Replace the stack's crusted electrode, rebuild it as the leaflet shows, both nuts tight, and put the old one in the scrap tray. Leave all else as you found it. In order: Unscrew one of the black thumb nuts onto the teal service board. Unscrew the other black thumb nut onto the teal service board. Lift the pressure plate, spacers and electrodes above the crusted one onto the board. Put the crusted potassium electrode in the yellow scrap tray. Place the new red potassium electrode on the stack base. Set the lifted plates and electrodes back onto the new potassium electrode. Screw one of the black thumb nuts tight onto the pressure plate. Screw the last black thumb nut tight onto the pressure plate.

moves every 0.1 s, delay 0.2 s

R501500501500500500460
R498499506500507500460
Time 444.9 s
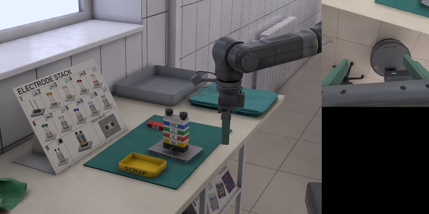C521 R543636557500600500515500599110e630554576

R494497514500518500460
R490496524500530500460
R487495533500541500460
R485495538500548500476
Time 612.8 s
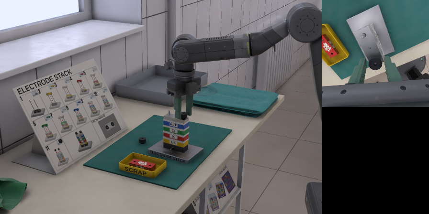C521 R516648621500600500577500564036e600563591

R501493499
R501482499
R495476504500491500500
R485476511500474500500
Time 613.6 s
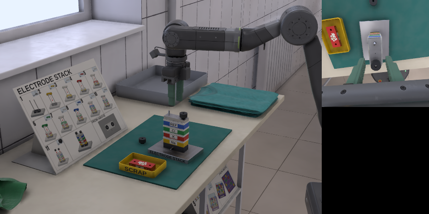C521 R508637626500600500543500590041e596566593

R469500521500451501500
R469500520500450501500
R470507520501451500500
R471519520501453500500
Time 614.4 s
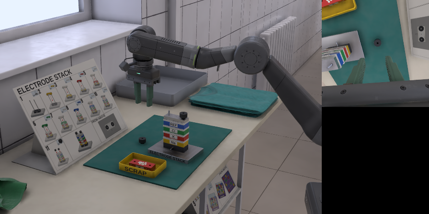C521 R483645643500600500421501562041e567590604

R501541500
R501529500
R501517499
R501507499500500500500
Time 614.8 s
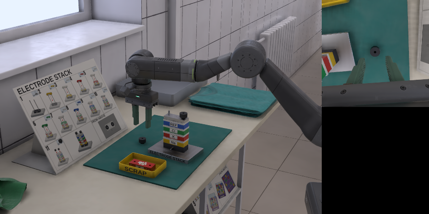C521 R481666644500600500416500554041e564594605

hold
hold
R501508499
R501517499
R501518500
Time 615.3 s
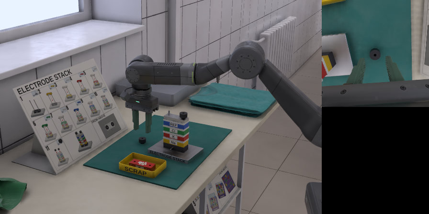C521 R481671644500600500416500554041e564594605

R501514500
R502512499
R501510499
R501505500
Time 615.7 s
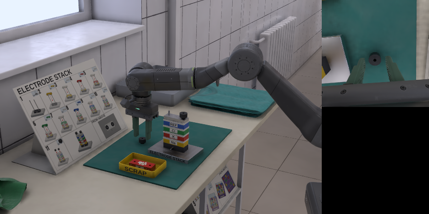C521 R481677644500600500416500554041e563596605

R501501500
hold
hold
R501499499500500500494
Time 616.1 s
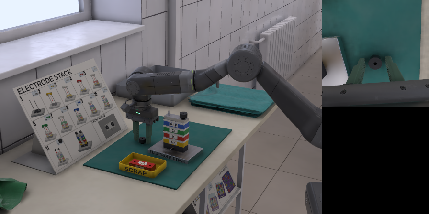C521 R481681644500600500416500554041e562597606

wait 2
R500499500
hold
R501500500500500500494
hold
R501499499500500500494
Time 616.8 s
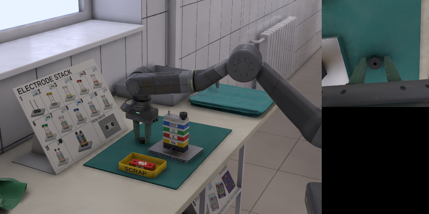C521 R481681644500600500416500554035e562597606

hold
R501499500500500500494
R501499500
hold
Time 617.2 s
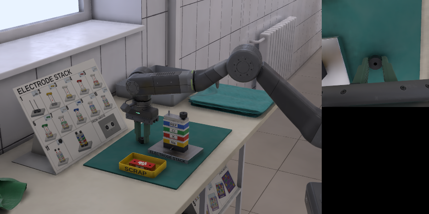C521 R481681644500600500416500554025e562597606

R501497499
R501486499
R501472499
R501459500
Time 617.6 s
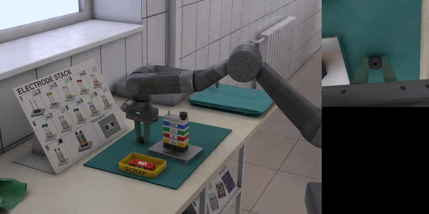C521 R481681644500600500416500554024e562597606

R502450499500499500500
R505446497500492500500
R509448494500483500500
R515453490500470500500
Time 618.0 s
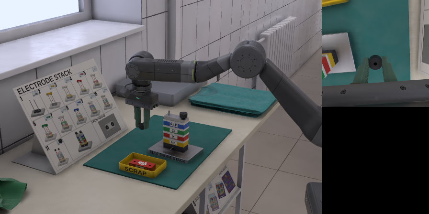C521 R481664644500600500415500553024e565593605

R522461486500457500500
R526470483500450500500
R526478483500447500500
R526483483500447499500
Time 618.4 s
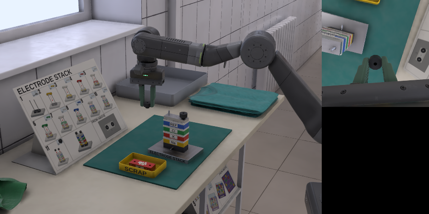C521 R487644640499600500401499512024e573584602

R526486483500448499500
R525495484500450500500
R521506486500456500500
R513514492500474500500
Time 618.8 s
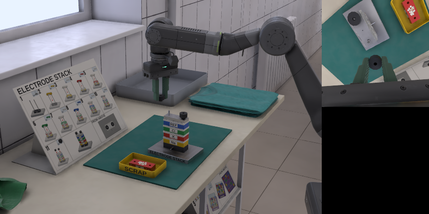C521 R499636632500600500423500436024e584573597

R505516497500491500500
R501511500
hold
hold
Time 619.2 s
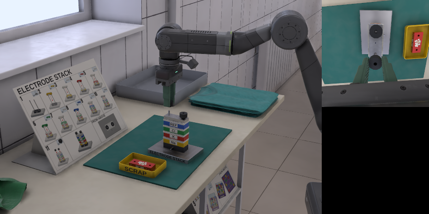C521 R504641628500600500456500410024e590569595

hold
R501502499
R501505499
R501506500
R501506500
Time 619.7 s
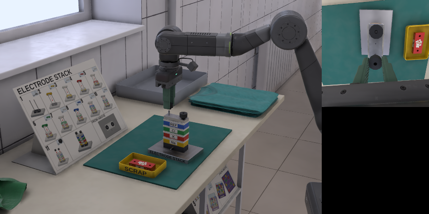C521 R504642629500600500456500410024e590569595

hold
hold
hold
R501501500
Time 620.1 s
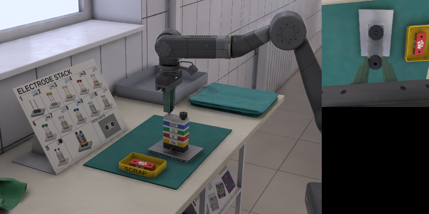C521 R504645629500600500456500410024e589570595

R501504500
R501504499
R501502499500503500500
R501500500500519500500
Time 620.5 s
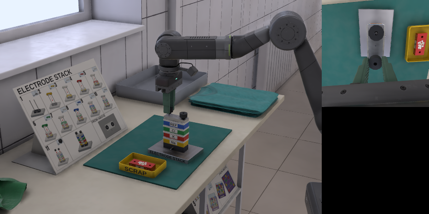C521 R504646628500600500456500410024e589570595

R501499500500536500500
R501499500500547500500
R501499500500553500500
R501499499500555500500
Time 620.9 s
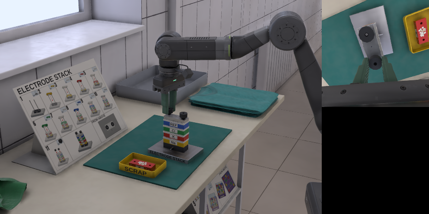C521 R504647628500600500426500433024e589570595

R501499499500555500500
R501499499500555500500
R501499499500556500500
R501499499500556500500
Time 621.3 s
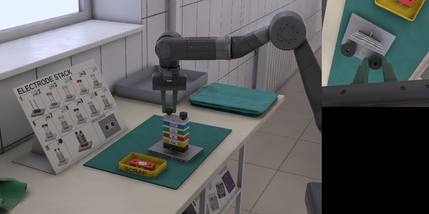C521 R504647629500600500401500510024e589570595

R501499499500555500500
R501499499500555500500
R501499499500555500500
R500499500500555500500
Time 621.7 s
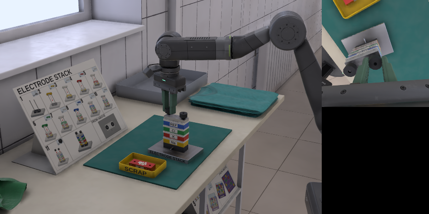C521 R505647628500600500434500575024e589570595

R500499500500556500500
R500499500500556501500
R500499500500555500500
R500499500500555500500
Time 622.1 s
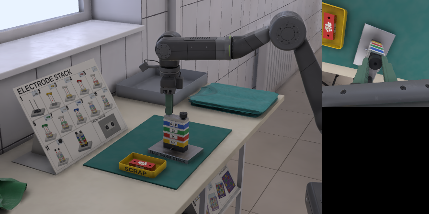C521 R505647628500600500512500599024e589570595

R500499500500556501500
R501499500500556500500
R501499500500555500500
R501499501500555500500
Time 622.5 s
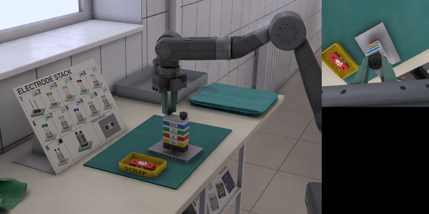C521 R505647628500600500588500547024e589570595

R501499501500555500500
R501499501500556500500
R501499501500556500500
R502499500500555500500
